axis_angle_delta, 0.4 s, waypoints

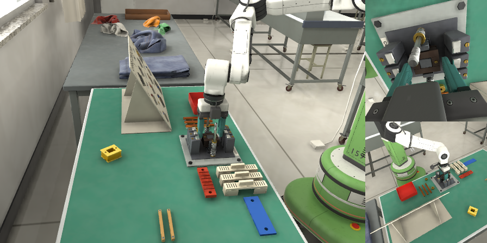R 832 -114 69, 0 0 -100, 93 -37 0, 61. Base. Camera 1409 638 639, -46 -74 -49, -86 50 4

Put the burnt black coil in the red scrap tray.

position: 0.0 0.0 -1.2; rotation: -0.48 -0.18 -0.86 0.4; gripper: 2.1
base: 0.0 0.0 0.0
